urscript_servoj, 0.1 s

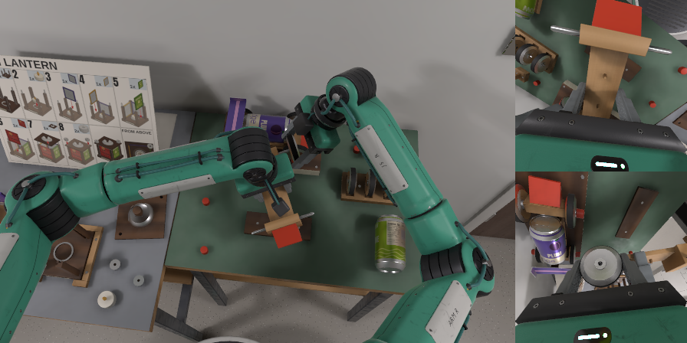R joints 40 42 -30 95 -96 99 115, 587 -262 184, -8 50 -86, -99 -17 -1, 64. L joints 70 -5 -83 83 68 -85 95, 504 -212 156, 3 -19 -98, -17 97 -19, 51. Torso joints 746. Camera 142 -183 1046, 42 0 -91, -9 -100 -4
servoj([0.7054, 0.7342, -0.5249, 1.6629, -1.6816, 1.7266, 2.0118]) # right
rq_move(106) # right
servoj([1.2200, -0.0888, -1.4446, 1.4420, 1.1795, -1.4832, 1.6615]) # left
rq_move(136) # left
set_torso([0.746])

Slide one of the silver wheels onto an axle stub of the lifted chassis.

servoj([0.7045, 0.7287, -0.5293, 1.6703, -1.6859, 1.7235, 2.0217]) # right
rq_move(129) # right
servoj([1.2205, -0.0881, -1.4440, 1.4435, 1.1796, -1.4837, 1.6621]) # left
rq_move(159) # left
